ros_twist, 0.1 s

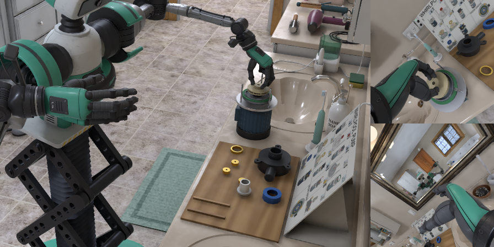R 426 -334 585, 31 95 -4, 95 -31 6, 96, tips 15 -12 123, 21 106 124, 4 106 125, -13 107 122, -28 104 102. L 402 570 209, -2 0 -100, -100 -4 2, 25, tips 16 -27 124, 24 -67 125, 6 -68 125, -10 -40 60, -21 -39 54. Base. Camera 1015 -1106 1077, -41 75 -51, 87 50 4

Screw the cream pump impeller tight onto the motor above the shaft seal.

right_twist: {linear: {x: 0.000, y: 0.000, z: 0.000}, angular: {x: 0.00, y: 0.00, z: 0.00}}
right_gripper: {position: 0.096}
right_thumb: {thumb_x: 0.000, thumb_y: 0.000, thumb_z: 0.000}
right_index: {index_x: 0.000, index_y: 0.000, index_z: 0.000}
right_middle: {middle_x: 0.000, middle_y: 0.000, middle_z: 0.000}
right_ring: {ring_x: 0.000, ring_y: 0.000, ring_z: 0.000}
right_little: {little_x: 0.000, little_y: 0.000, little_z: 0.000}
left_twist: {linear: {x: 0.000, y: 0.000, z: 0.000}, angular: {x: 0.00, y: 0.01, z: -1.70}}
left_gripper: {position: 0.010}
left_thumb: {thumb_x: 0.000, thumb_y: 0.000, thumb_z: 0.000}
left_index: {index_x: 0.000, index_y: 0.000, index_z: 0.000}
left_middle: {middle_x: 0.000, middle_y: 0.000, middle_z: 0.000}
left_ring: {ring_x: 0.001, ring_y: -0.009, ring_z: -0.015}
left_little: {little_x: -0.003, little_y: -0.008, little_z: -0.012}
cmd_vel: {linear: {x: 0.000, y: 0.000}, angular: {z: 0.00}}
